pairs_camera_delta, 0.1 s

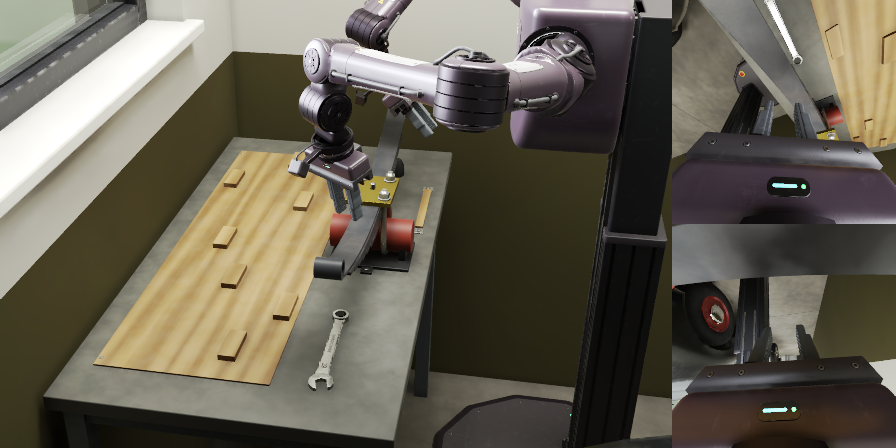R 207 -214 2049, 64 75 18, 30 -46 84, 34. L 21 -26 1586, 18 77 61, -70 -34 63, 29. Base. Camera 988, -1 -88 -48

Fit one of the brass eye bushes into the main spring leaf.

R: position x=+1 y=+0 z=-1 grip=+1 | L: position x=+1 y=+0 z=-1 | base forward=+6 left=+0 turn_left=+0.0
